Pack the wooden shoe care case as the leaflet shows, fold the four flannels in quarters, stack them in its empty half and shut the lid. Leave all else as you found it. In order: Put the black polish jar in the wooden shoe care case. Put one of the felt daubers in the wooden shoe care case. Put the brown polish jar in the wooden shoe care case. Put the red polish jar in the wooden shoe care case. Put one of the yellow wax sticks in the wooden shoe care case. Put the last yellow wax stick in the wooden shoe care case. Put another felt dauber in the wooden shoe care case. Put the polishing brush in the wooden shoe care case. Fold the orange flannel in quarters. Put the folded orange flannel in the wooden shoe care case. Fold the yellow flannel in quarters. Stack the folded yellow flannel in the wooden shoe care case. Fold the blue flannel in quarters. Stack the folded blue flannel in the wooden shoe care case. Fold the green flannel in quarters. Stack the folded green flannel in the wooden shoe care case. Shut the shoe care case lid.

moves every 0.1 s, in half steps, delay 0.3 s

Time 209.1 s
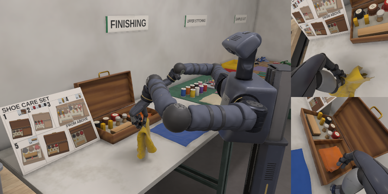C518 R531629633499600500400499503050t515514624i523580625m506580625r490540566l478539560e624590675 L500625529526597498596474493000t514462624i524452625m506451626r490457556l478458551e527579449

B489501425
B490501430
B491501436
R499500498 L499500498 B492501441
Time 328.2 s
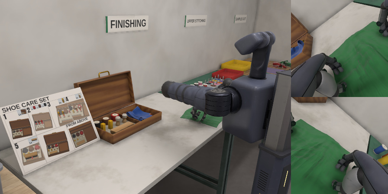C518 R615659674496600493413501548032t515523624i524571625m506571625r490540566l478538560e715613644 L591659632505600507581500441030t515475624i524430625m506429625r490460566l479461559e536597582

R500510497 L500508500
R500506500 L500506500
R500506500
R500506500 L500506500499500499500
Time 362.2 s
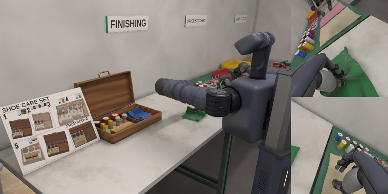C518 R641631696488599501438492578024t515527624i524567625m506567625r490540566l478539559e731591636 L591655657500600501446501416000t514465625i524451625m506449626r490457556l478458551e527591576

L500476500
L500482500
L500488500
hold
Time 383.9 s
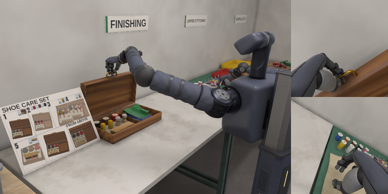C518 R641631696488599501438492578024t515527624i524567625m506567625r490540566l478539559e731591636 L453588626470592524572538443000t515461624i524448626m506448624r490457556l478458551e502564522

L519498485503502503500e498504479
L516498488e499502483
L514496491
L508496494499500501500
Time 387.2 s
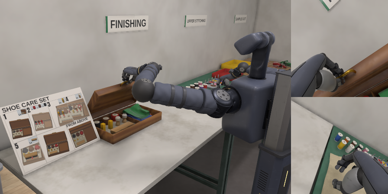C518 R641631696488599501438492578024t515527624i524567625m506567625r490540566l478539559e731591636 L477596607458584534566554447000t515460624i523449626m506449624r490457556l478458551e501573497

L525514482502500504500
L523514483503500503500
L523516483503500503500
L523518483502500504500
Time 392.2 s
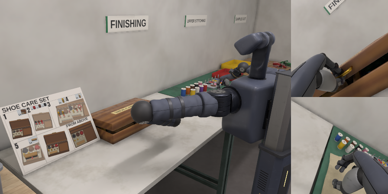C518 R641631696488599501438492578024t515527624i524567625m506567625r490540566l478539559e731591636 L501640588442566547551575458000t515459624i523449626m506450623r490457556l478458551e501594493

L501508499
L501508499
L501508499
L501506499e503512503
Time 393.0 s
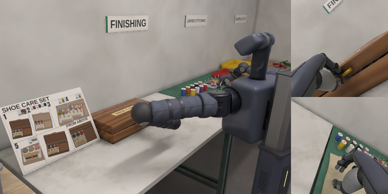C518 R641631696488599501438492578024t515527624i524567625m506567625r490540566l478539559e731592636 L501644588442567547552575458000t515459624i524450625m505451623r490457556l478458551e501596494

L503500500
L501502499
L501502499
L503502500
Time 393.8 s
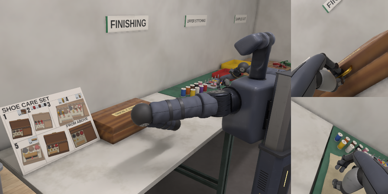C518 R641631696488599501438492578024t515527624i524567625m506567625r490540566l478539559e731592636 L501645588442567547551575458000t515458624i524450625m505451623r490457556l478458551e501597494

hold
hold
hold
hold
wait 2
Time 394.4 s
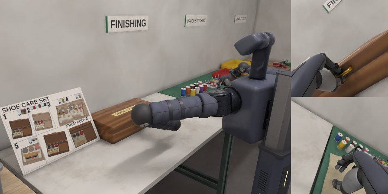C518 R641631696488599501438492578024t515527624i524567625m506567625r490540566l478539559e731592636 L501646588442566547551575458000t515458623i524450626m505451623r490457556l478458551e501598494

hold
L501504499
hold
L501506499t502486495i496513494
hold
hold
L503506500
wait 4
L503504500500500500500t501493498i497506498m500502499
L503502500t500501500i500501500m500501500
L501500499t500501500i500499500m500498500
L501498499t500502500i501496500m500497500
L504498498t500503500m500495500
L504496498t500508500i501490499m500491501r500501502l500501501
L503496497t500512500i500486500m500488501r500503503l501503503
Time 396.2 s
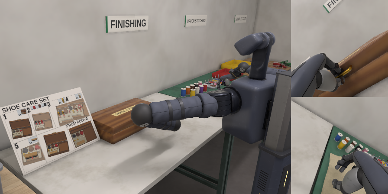C518 R641631696488599501438492578024t515527624i524567625m506567625r490540566l478539559e731592636 L501646588442566547552575459000t516459624i525448626m505450623r490457556l478458551e501598494

L501496496i499490500m501489502r500502506l501502505
L504494496i498495500m501492502r500501504
L505492494m501494502r500500503l500500502
L508490494t500501501m500498500r500500502l500499503
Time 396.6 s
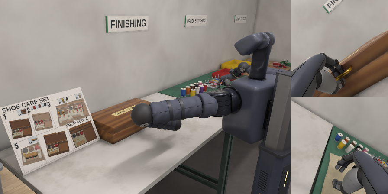C518 R641631696488599501438492578024t515527624i524567625m506567625r490540566l478539559e731592636 L502645587442566547552575458011t515466624i526439625m505441624r490459558l478460552e501598494

R500500500 L511488491r500500502
L512486490r500500502
L512486490m500501500r500500502l500500501
L508490494r500500502
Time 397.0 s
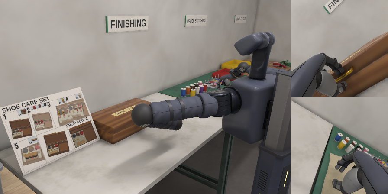C518 R641631696488599501438492578024t515527624i524567625m506567625r490540566l478539559e731592636 L503644586442566547551575458024t515472624i524434625m506433626r490460562l478461556e501597493

Lr500500502
Ll501501501
hold
hold
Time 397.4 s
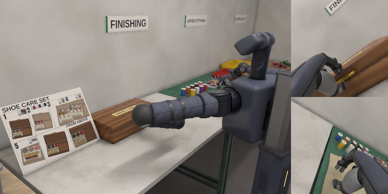C518 R641631696488599501438492578024t515527624i524567625m506567625r490540566l478539559e731592636 L505641584442566547551575458024t515472625i524434625m506434625r490460565l478460558e502597491

hold
L499502501
hold
hold
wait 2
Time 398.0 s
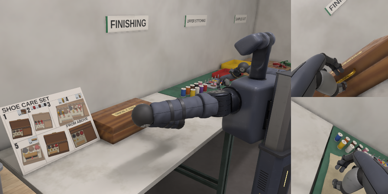C518 R641631696488599501438492578024t515527624i524567625m506567625r490540566l478539559e731592636 L505641584442566547551575458024t515472625i524434625m506434625r490460566l479461559e502597491

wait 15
Le498490509
Le495480520
L500500500e494478519
Le495480520
R500498500t500491500i500508500m500508500 L501500501t500507500i500493500m500493500
R499496499t500483500i500517500m500517500 L509496508t500516500i500485500m500484500
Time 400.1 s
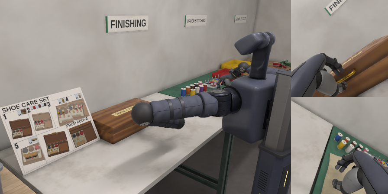C518 R641631696488599501438492578024t515527624i524567625m506567625r490540566l478539559e731591636 L505641584442566547551575458024t515472625i524434625m506434625r490460566l479461559e501595493

R497494497t500476500i500523500m500523500 L518494516500498500500t500523500i500478500m500478500
R497492497t500475500i500526500m500526500 L527492524t500526500i500475500m500475500
R497492497t501477499i500521499m500524500 L531492531497498500500t500525498i500478500m500475500
R497490494t500484498 L533490533t500517498i500486500
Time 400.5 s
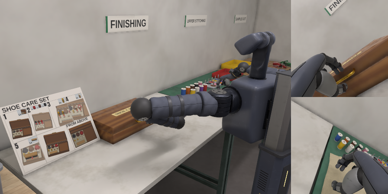C518 R641631696488599501438492578040t515519624i524575625m506575625r490540566l478539559e731591636 L506641585442566547551575458037t515479625i524427625m506427625r490460566l479461559e500592497

R497490494i500506499 L534490531500498500500i500492498
R495490493i500503499 L535490530e502504572
R495492493 L535490530499498499500
R495492493 L534488531497498494500
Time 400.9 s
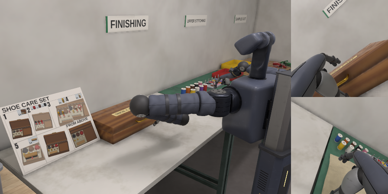C518 R640629695488599501438492578096t515490624i524603625m506605626r490540566l478539559e731591636 L512639591441567546552575458096t515509624i524398625m506396626r490460566l479461559e498593509

R497492494 L534490528494498492500
R495492493 L534488525494498492500
R495492493 L537488525495500493500e512498555
R495492493501500501500 L537488528494500492500e514492556
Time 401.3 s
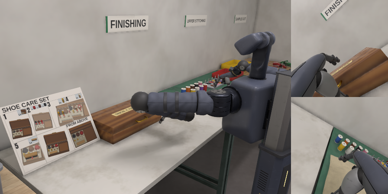C518 R639627694488599501438492578096t515487623i524602626m506607625r490540566l478539559e731591636 L519637597442568544554573458096t515512623i524394624m506394626r490460566l479461559e499594523

R495492493e500500500 L538490529494500492500e517466567
R497492494e501498501 L532490524494500492500e529412581
R497494494 L528488520494498495500e532404575
R497494494 L528486520494498495500e529442554
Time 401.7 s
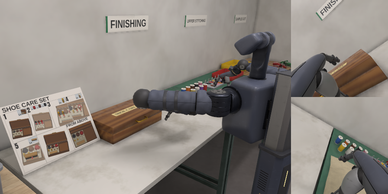C518 R638625693488599502438491578096t515487623i524601626m506607625r490540566l478539559e730591636 L527635603446573541558568456096t515512623i524394624m506394626r490460566l479461559e501594534

R497492494 L534486523494498492500e524474541
R495490493 L534484525492500490500e524474536
R495490493 L535482524491500489500e520476529
R495492493 L535480524491500486500e516480521
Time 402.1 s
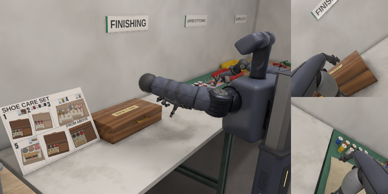C518 R638624692488599502438491578096t515487623i524601626m506607625r490540566l478539559e730590636 L534633608449577537562563453096t515512623i524394624m506394625r490460566l479461559e507579549

R495492493 L534480523488502484500e513476512
R495490493 L531478523486502482500e512472508
R497490494 L532474521486502482500e510476507
R497492494 L532474521486502482500e510482507
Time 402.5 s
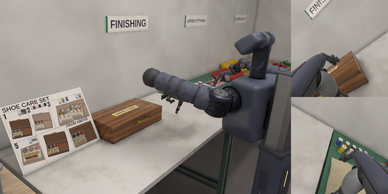C518 R637622690488599502438491578096t515487623i524601626m506607625r490540566l478539559e730590637 L542630613455584532567555450096t515512623i524394624m506394625r490460566l479461559e511574555

R497492494 L532474521486504482500e510474504
R497490494 L529478519488504484500e516460504
R497492494 L525480517489502485500e519456503
R498494496 L519484512491500489500e514470502
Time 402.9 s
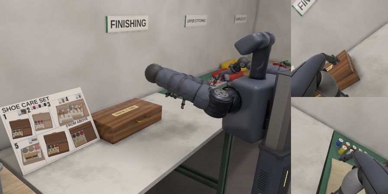C518 R636620689488599502438491578096t515487623i524601626m506607625r490540566l478539559e730590637 L549625617467591524573541444096t515512623i524394624m506394625r490460566l479461559e514569557

R499496499 L515488508494500492500e507486501
R499498499 L507494504
hold
hold
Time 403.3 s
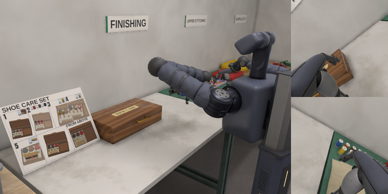C518 R635619688488599502438491578096t515487623i524601626m506607625r490540566l478539559e729590637 L555621621478596517575528441096t515512623i524394624m506394625r490460566l479461559e517561558

hold
hold
hold
hold
L500500500
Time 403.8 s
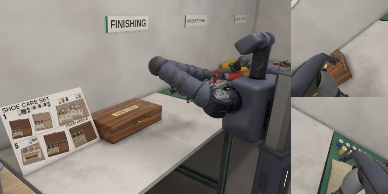C518 R635618688488599502438491578096t515487623i524602626m506607625r490540566l478539559e729590637 L556620621479597516576526440096t515512623i524394624m506394625r490460566l479461559e518561558

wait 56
Ri500503499
hold
hold
hold
hold
hold
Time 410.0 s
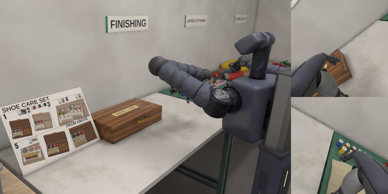C518 R635618688488599502438491578096t515487623i524604625m506607625r490540566l478539559e729590637 L556620621479597516576526440096t515512623i524394624m506394625r490460566l479461559e518561558

hold
hold
hold
hold
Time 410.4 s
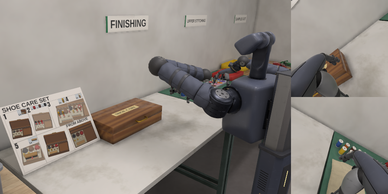C518 R635618688488599502438491578096t515487623i524605625m506607625r490540566l478539559e729590637 L556620621479597516576526440096t515512623i524394624m506394625r490460566l479461559e518561558

hold
hold
hold
hold
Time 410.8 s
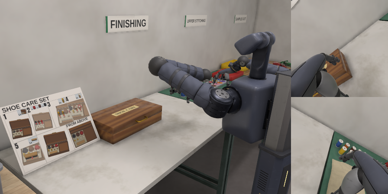C518 R635618688488599502438491578096t515487623i524605625m506607625r490540566l478539559e729590637 L556620621479597516576526440096t515512623i524394624m506394625r490460566l479461559e518561558

done
